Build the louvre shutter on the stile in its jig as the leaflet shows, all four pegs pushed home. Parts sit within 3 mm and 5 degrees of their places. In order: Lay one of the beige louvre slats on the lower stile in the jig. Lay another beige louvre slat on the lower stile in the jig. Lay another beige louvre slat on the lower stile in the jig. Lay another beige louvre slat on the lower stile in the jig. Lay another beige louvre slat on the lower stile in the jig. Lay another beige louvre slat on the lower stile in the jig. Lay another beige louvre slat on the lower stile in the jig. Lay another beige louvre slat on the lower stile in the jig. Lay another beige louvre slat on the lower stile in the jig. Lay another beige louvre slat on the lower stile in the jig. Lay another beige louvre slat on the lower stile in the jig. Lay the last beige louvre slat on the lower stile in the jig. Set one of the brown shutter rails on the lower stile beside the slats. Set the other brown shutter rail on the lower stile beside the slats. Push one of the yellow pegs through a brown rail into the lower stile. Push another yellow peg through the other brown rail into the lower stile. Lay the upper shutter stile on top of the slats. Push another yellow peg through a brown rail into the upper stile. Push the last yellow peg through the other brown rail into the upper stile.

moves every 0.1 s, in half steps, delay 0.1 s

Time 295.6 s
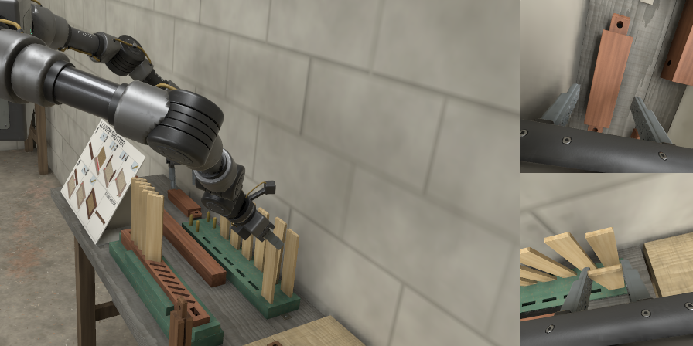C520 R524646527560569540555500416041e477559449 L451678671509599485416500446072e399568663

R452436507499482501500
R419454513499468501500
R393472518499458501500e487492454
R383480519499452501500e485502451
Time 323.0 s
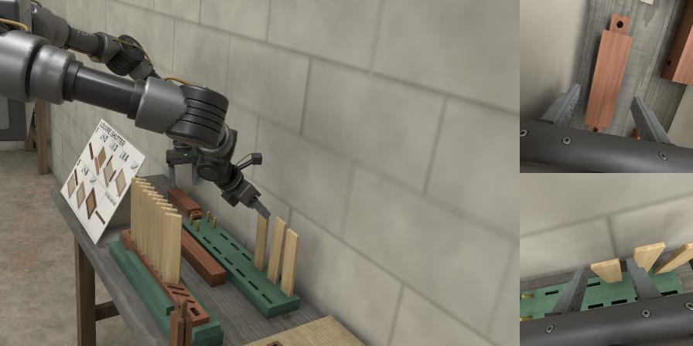C520 R516644561559571538555500416056e478561477 L451678671509598485416500446072e399568663

R515528510
R517526509503500497500
R511518506
hold
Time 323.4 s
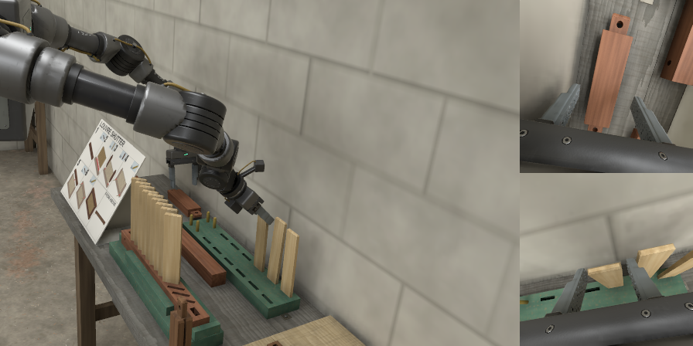C520 R519649563560569539555500416056e477565480 L451678671509598485416500446072e399568663

hold
R499498499499500499474
hold
R499500501500500500500
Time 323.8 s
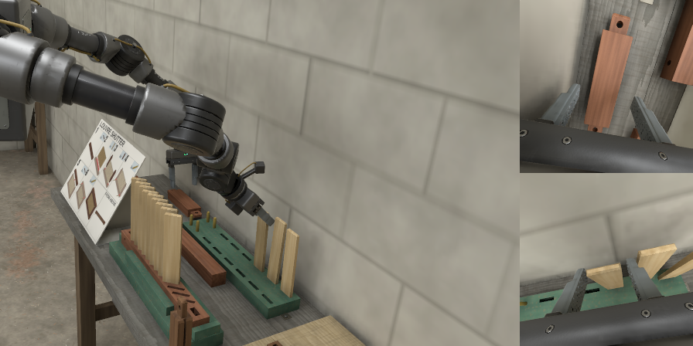C520 R519649563561569539554500416054e477566480 L451678671509598485416500446072e399568663

R500500500
R500500500
hold
R500498500
R500484500
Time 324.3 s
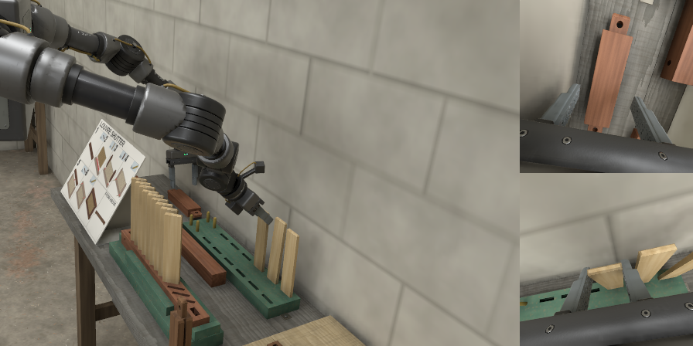C520 R519649563561569539554500416041e477566480 L451678671509598485416500446072e399568663

R497466497
R490444487500494500500
R478434471500488500500
R459446445499476501500
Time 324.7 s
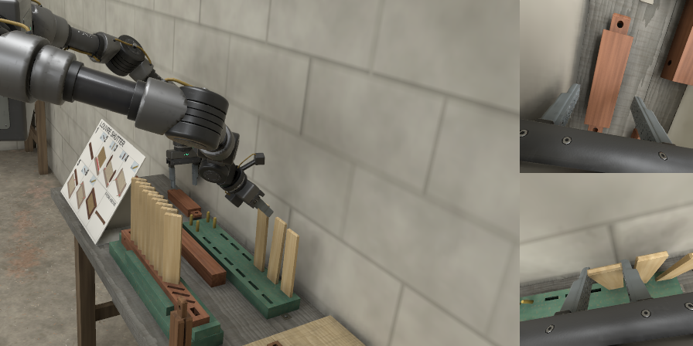C520 R518642562560569541556500417041e478562478 L451678671509598485416500446072e399568663

R444466420499464501500e506452387
R436480406499458501500
R432482405500456503500
R429482404500456503500
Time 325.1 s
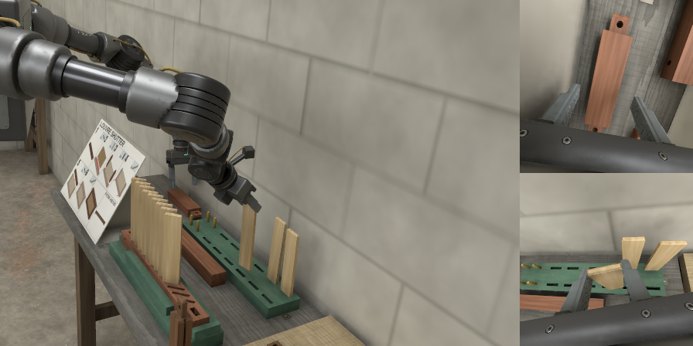C520 R507635546549570553574499433041e480553458 L451678671509598485416500446072e399568663

R429482404500456500500
R429482404500456500500
R428482406499456501500e446492378
R425486414500458503500e444492391
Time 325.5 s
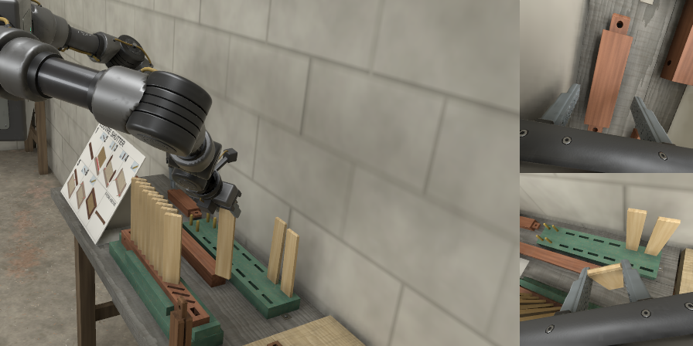C520 R493631528531570564590499457041e473549432 L451678671509598485416500446072e399568663

R419490428501464501500
R411496455500474500500
R409502479499484501500
R425506496499492501500
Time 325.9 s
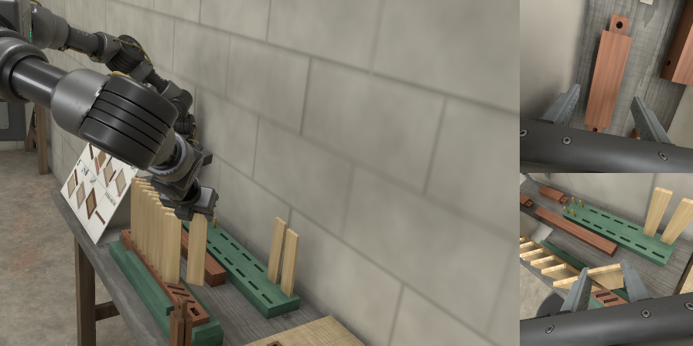C520 R477629516517570569597499477041e463548414 L451678671509599485416500446072e399568663

R449506504
R474504505
hold
hold
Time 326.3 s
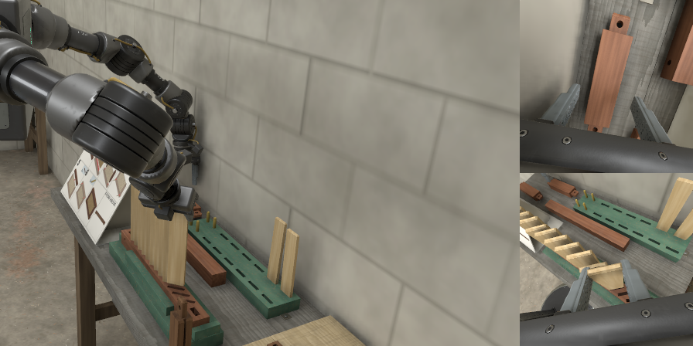C520 R468630516515571569598500479041e462550412 L451678671509598485416500446072e399568663

R500500500
hold
R500502500
R500506500
R500514500499500499500
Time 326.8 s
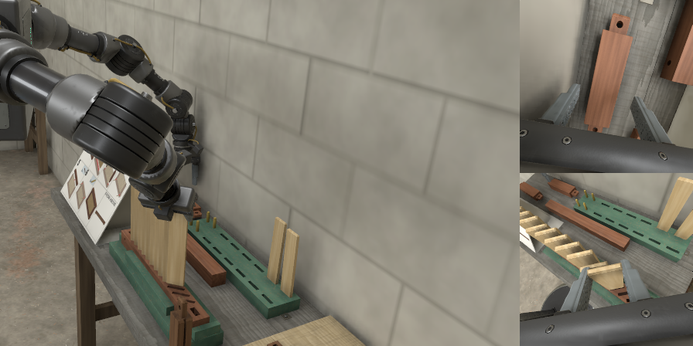C520 R468631516515571569598500479041e462550412 L451678671509598485416500446072e399568663

R500522500e497522497
R500526500
R500528500
R500522500
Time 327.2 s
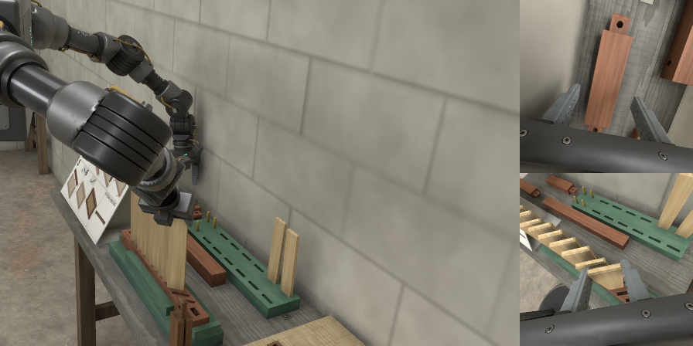C520 R468634516515571569598499479041e461554412 L451678671509599485416500446072e399568663

hold
hold
R499502499
hold
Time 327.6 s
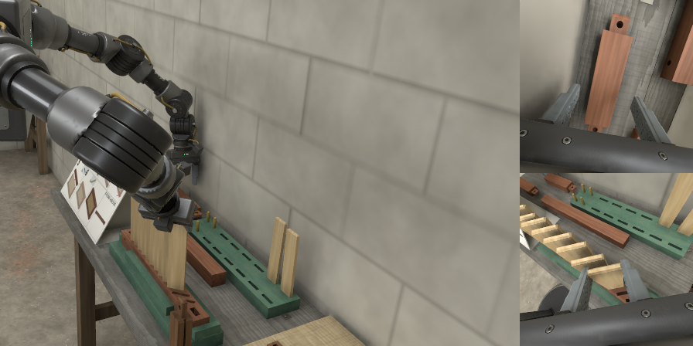C520 R468637516515571569598499479041e461556413 L451678671509598485416500446072e399568663

hold
R500502500
R500502500500498500511
hold
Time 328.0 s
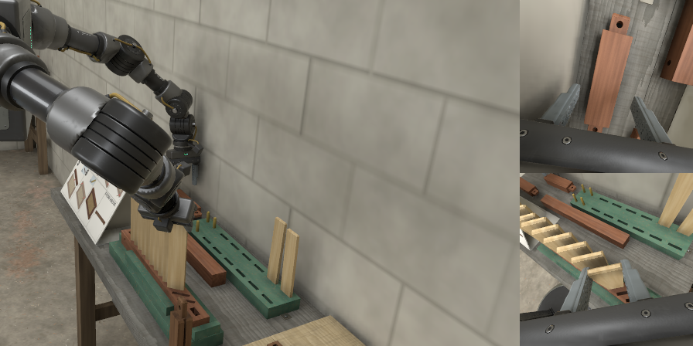C520 R468637516516571569598499479041e461556413 L451678671509598485416500446072e399568663

R500502500500500500500
hold
hold
R500486500
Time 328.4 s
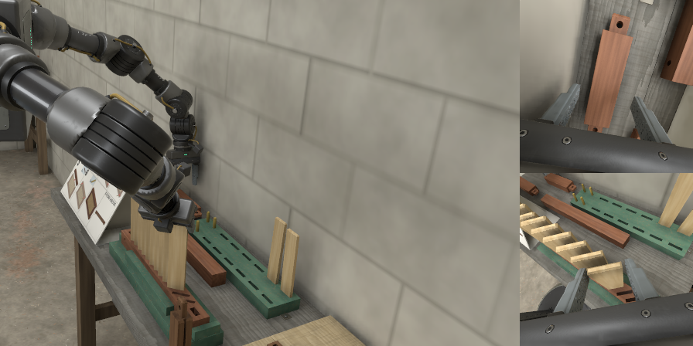C520 R468637516515571569598499479052e461556413 L451678671509599485416500446072e399568663

R500470500500500500504
R513450507500504500500
R526440516500510500500
R558452533500522500500
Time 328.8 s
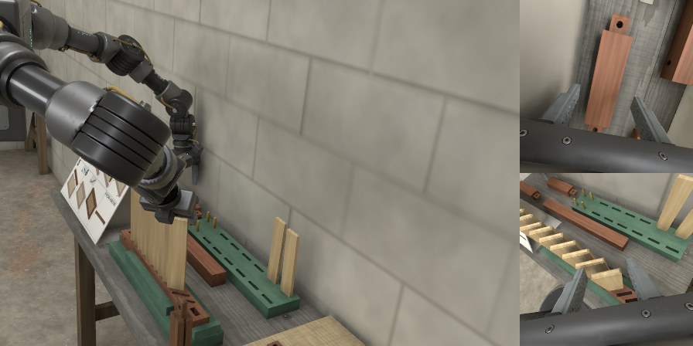C520 R470631517517571569597499478056e461553412 L451678671509599485416500446072e399568663

R585480549500534500500e542486562
R604502558500542500500e551494581
R609510560500542500500e550498591
R607518559500542500500
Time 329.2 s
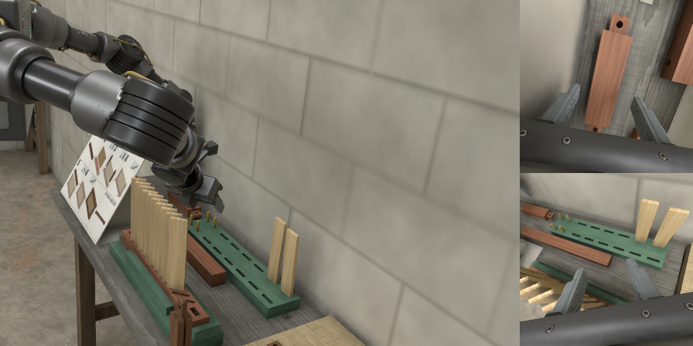C520 R486627526531571563590499456056e468550422 L451678671509598485416500446072e399568663

R603526557500542500500
R599540555500542500500
R596548552500540500500
R593552550500538500500
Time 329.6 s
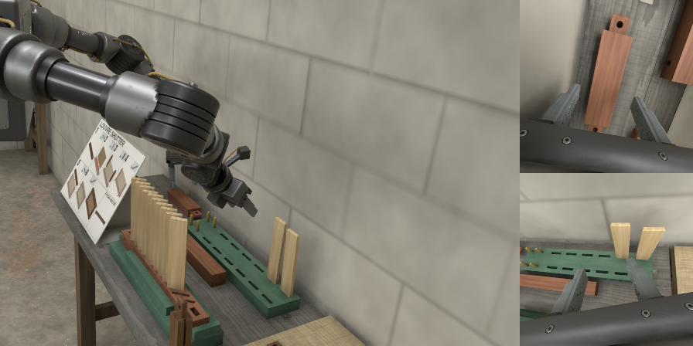C520 R507633537547571552574500433056e476553441 L451678671509599485416500446072e399568663

R588552547500536500500e511538599
R570544536499530499500
R549530526499522499500
R524518511
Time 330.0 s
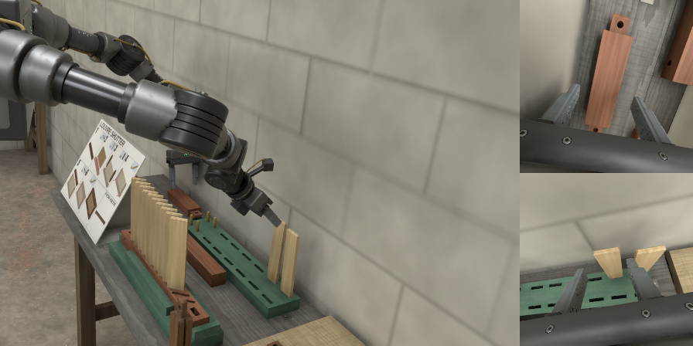C520 R523642546558571541558500418056e479560459 L451678671509598485416500446072e399568663

hold
R501502499
hold
R500500500
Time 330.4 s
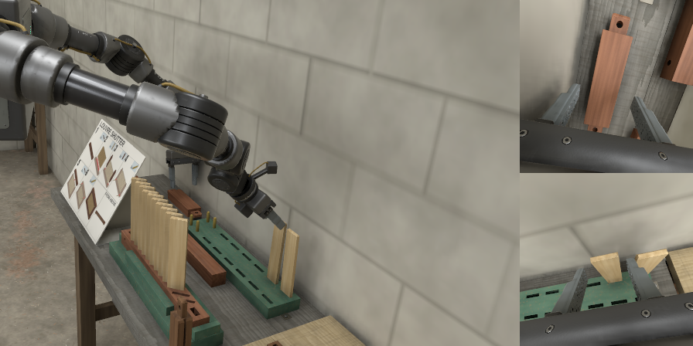C520 R525643547559571539555500417056e478562463 L451678671509599485416500446072e399568663

R503504503
R513514507500502500500
R521524513500502503500
R525530518498502504500
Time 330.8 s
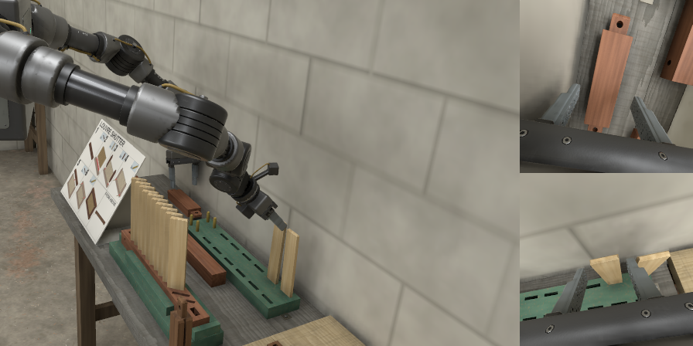C520 R526645548559571538555500416056e478563465 L451678671509598485416500446072e399568663

R524524516497500503474
R514514509499500501500
R503504503
hold
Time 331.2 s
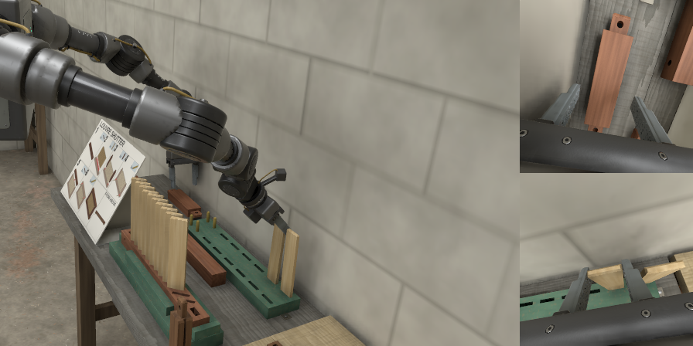C520 R530649551558573537555500416041e478565470 L451678671509598485416500446072e399568663

hold
hold
R500494500
R500478500
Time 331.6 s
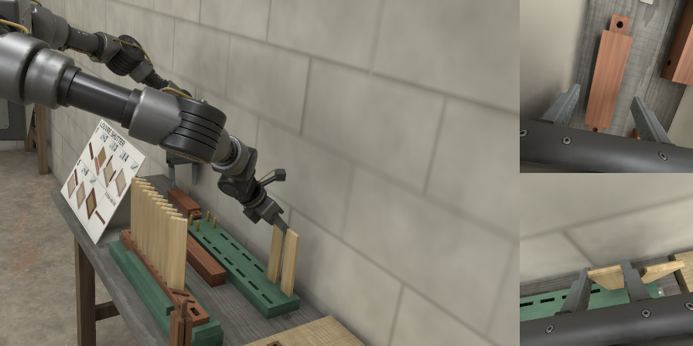C520 R530649550558572538555500416041e478566470 L451678671509599485416500446072e399568663

R496458496500498500500
R486440485500494500500
R468436469500484500500
R447450443500470500500
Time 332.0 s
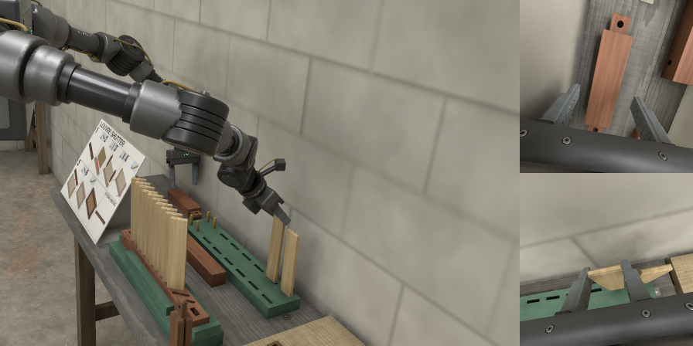C520 R528641549557572539557500418041e479561467 L451678671509598485416500446072e399568663

R427470426500460500500
R418482415501456501500e478472372
R416482417503456500500e470472375
R416482417503456500500
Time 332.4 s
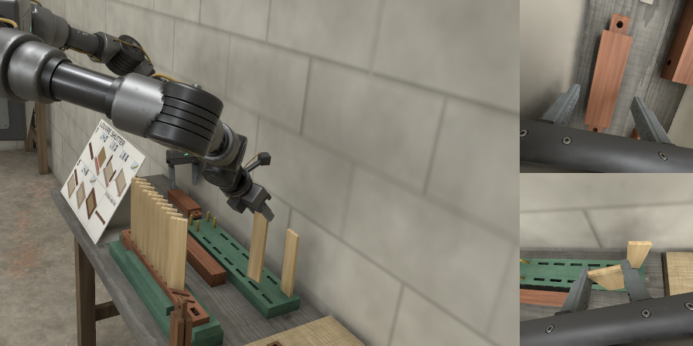C520 R514634535545572552576500435041e477554445 L451678671509598485416500446072e399568663

R413482417501454499500
R413482417501454499500
R412484421503456500500
R410488431501462501500
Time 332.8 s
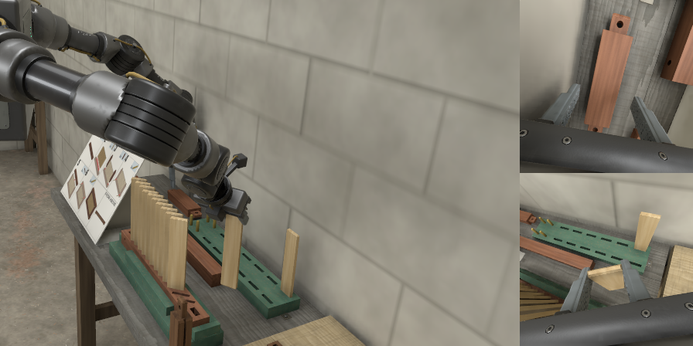C520 R498631519529571564592499460041e468550422 L451678671509598485416500446072e399568663

R407492448500468500500e455486435
R406498470500478500500e467494457
R413504492500486500500
R432508504
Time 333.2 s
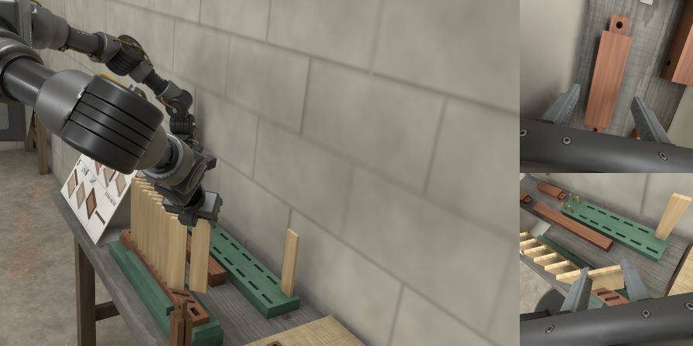C520 R480629509516571569597499478041e459548409 L451678671509599485416500446072e399568663

R456506506
R480502502
hold
hold
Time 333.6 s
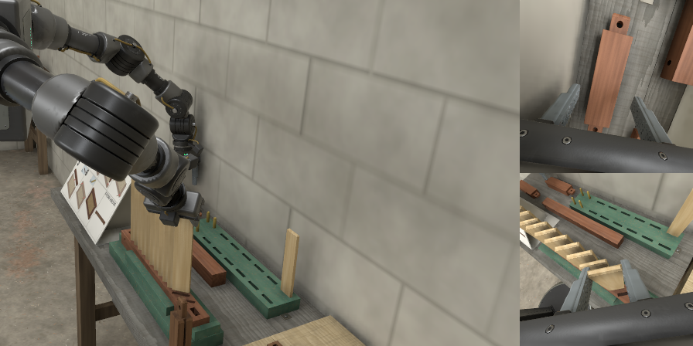C520 R472630510515571569598499480041e458550407 L451678671509598485416500446072e399568663

hold
R499504501
R499512501
R499520501
R501524501
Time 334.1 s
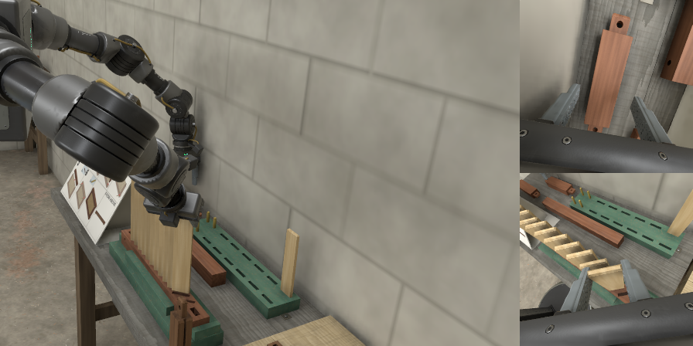C520 R472631510515571569598499480041e458550408 L451678671509598485416500446072e399568663

R500528500
R500528500
R500516500
R500506500
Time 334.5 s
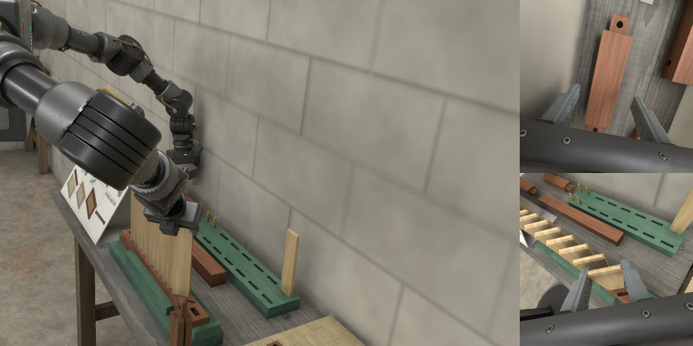C520 R472637510515571569598499480041e458554409 L451678671509599485416500446072e399568663

hold
hold
R499502499500500500511
hold
hold
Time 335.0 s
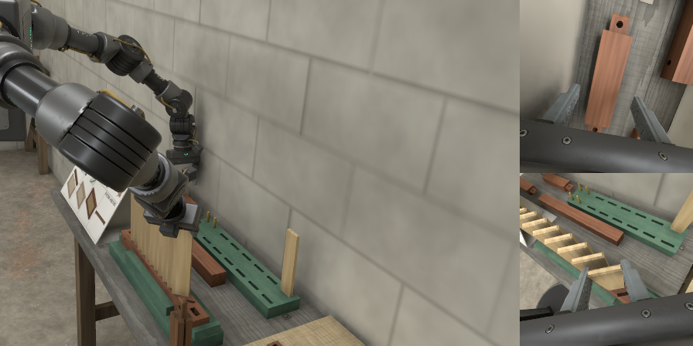C520 R472637511515571569598499480041e458554409 L451678671509598485416500446072e399568663

R500502500
hold
hold
R500490500
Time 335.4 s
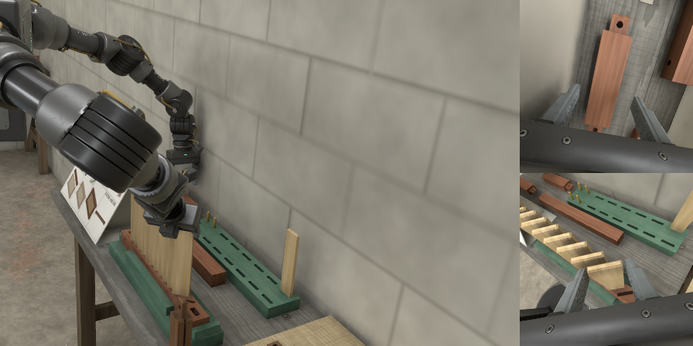C520 R472637510515571569598499480052e458554409 L451678671509598485416500446072e399568663

R500474500
R508456503500504500504
R525442509500510500500e507460502
R552450520500518500500e519464518
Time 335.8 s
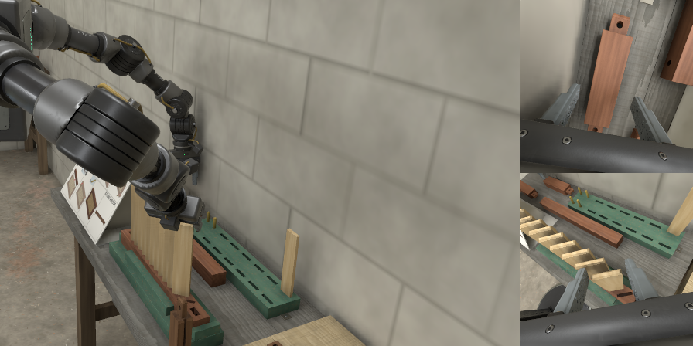C520 R473632511516571569598499478056e458552408 L451678671509599485416500446072e399568663

R587472534500530500500
R609496543499540501500
R617508546500544503500
R616514545500542500500
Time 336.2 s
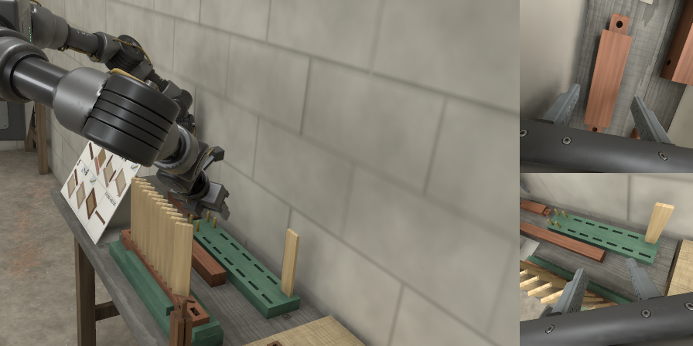C520 R490627517530571564591500458056e464548415 L450678671509599485416500446072e399568663

R612524540500542500500e543516583
R609536537500542500500e540522586
R606546537500540500500e535528590
R604552537499538499500e530536593
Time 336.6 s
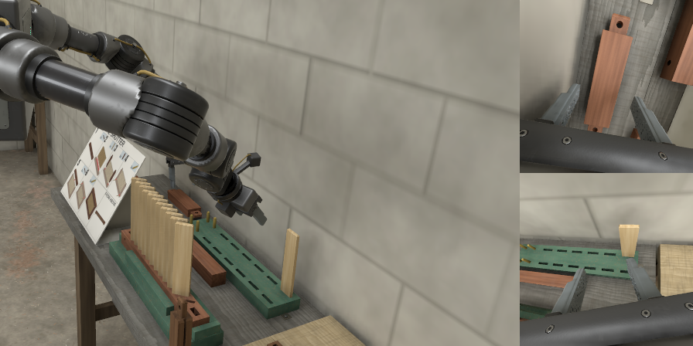C520 R512632525546571554575501434056e472550431 L451678671509599485416500446072e399568663

R601554537499538499500e524540596
R584548528499534499500e516538584
R560534520499524499500e508530561
R534518510499514499500e503518535
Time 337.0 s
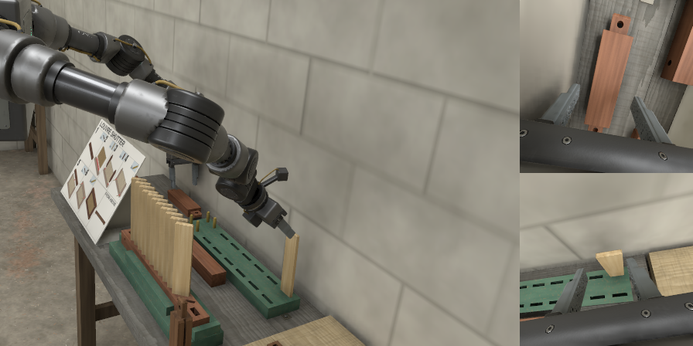C520 R530642532557571541558500419056e477558449 L451678671509599485416500446072e399568663

R514508503e501508516
Re500502503
hold
hold
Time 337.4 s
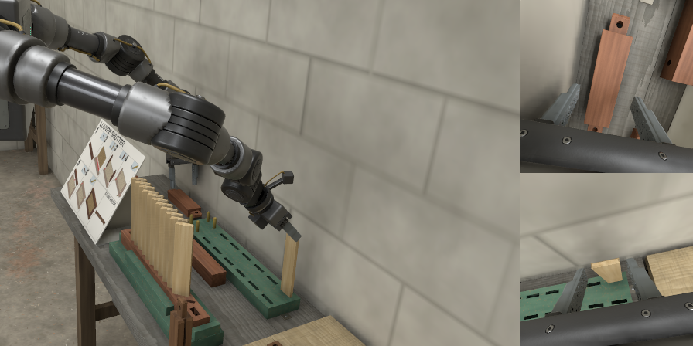C520 R533643533559571539555500416056e478560453 L451678671509598485416500446072e399568663

R507512504501502499500
R514522509503502497500
R517530512503500497500
R515528510502500496474
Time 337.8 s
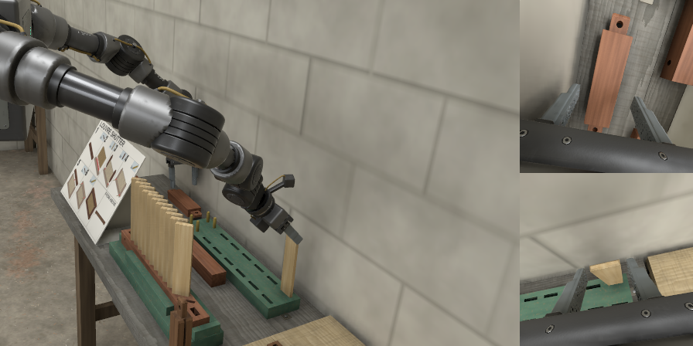C520 R535646534560570539554500416056e477562455 L451678671509598485416500446072e399568663

R510518507
R503506503
hold
R499500499
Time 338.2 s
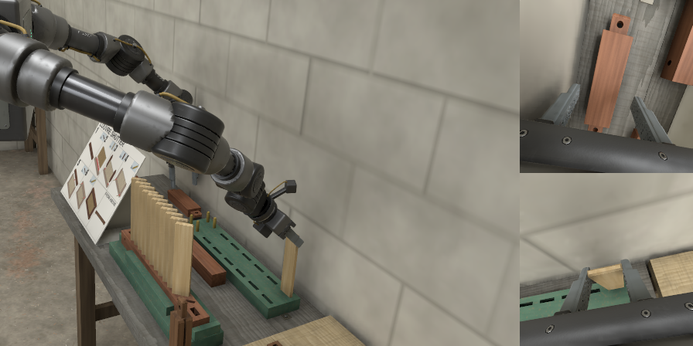C520 R537649535561569539554500416041e477565458 L451678671509598485416500446072e399568663

hold
R500498500
R499486499
R497468497
R489444491500494500500
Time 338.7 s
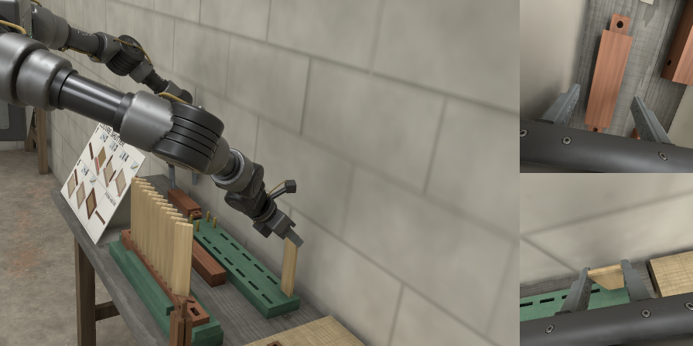C520 R537649535561569539554500416041e477565457 L451678671509598485416500446072e399568663

R475432482499488501500e504444455
R447444462498476504500
R425462447500464503500
R410480434499454501500
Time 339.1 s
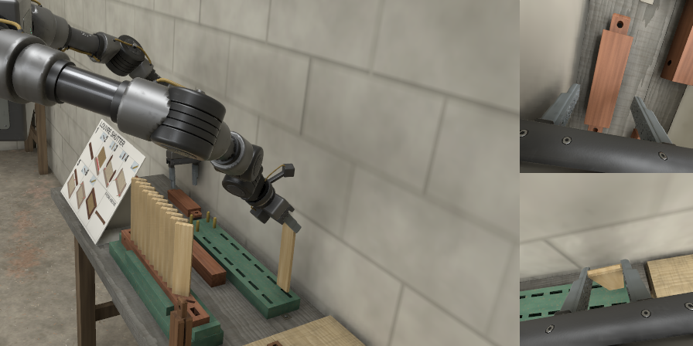C520 R532637532558569543560500420041e477556448 L451678671509598485416500446072e399568663

R409480432500452500500
R407482431500454503500
R406482432500454503500e453474404
R404482433499454501500e450470409
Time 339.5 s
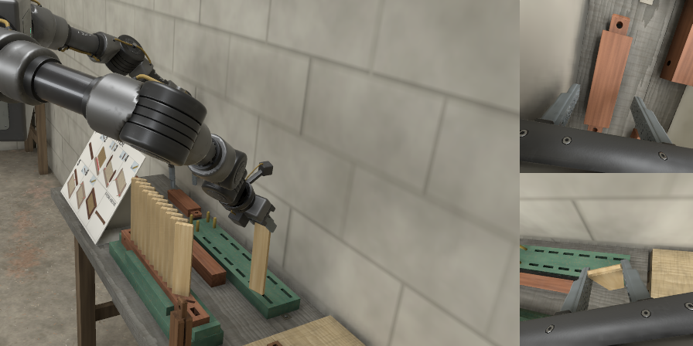C520 R515633519542570558581500442041e470551427 L451678671509599485416500446072e399568663

R403482435500454500500e450474421
R404486445501460501500
R402490457500466503500
R404498477499476501500e462510456
